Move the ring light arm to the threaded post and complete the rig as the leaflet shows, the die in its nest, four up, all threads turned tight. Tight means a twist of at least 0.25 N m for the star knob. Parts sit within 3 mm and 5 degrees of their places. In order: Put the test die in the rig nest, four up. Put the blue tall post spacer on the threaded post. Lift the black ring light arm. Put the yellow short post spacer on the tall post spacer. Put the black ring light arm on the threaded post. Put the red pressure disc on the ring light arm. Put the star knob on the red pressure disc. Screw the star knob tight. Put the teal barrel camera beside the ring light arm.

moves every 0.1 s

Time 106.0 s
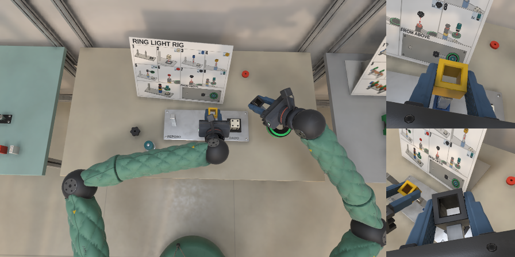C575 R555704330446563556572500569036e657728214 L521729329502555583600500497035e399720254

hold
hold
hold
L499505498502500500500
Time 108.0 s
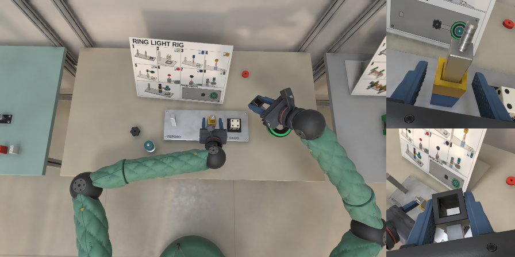C575 R555704329446563556572500569036e658728214 L522756329502553585600500497061e398735252

hold
hold
R492501498500497500500 L499493490
R485505498500492500500 L498486480
R477509498500487499500 L493479468
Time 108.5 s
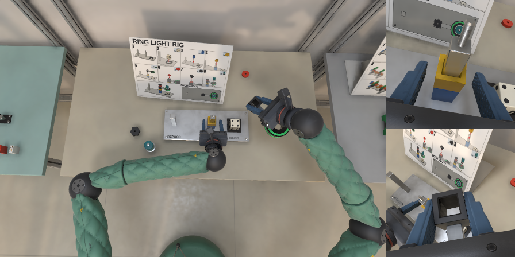C575 R553705329443563553569501573036e656729215 L522754325502553585600500497061e397734252

R472512497500484499500 L484477463500501500508
R468513496500482500500 L469483468500503500500e464494487
R468513497500482500500 L454491478499505500500e450496479
R468513497500482500500 L446497485499506500500
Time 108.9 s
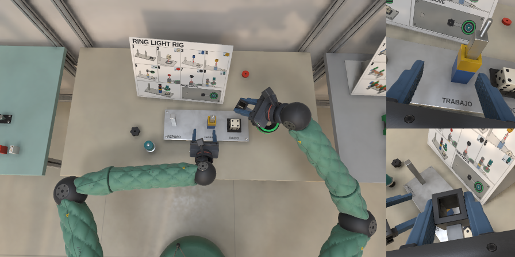C575 R541711329432563538549500587036e649733221 L510747313506553585600500493069e383731247

R469514497500482500500 L444498487499506500500
R470514496500481500500 L445499488499506500500
R470514496500481500500 L446499487499506500500
R471516496500482500500 L445499487500506500500
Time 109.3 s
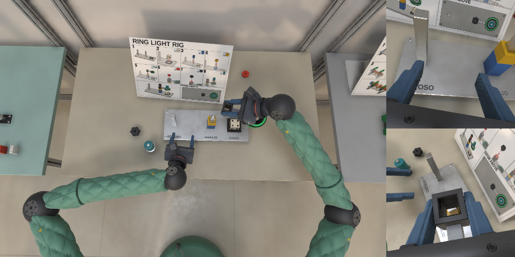C575 R528718328424563518524500597036e639738228 L488748308513554583599500484069e359730232

R472517496500483499500 L445498487500506499500
R478516497500487499500 L446499488499507499500
R486515497500491500500 L447499488499507500500
R494510498500495500500 L446499487500506501500
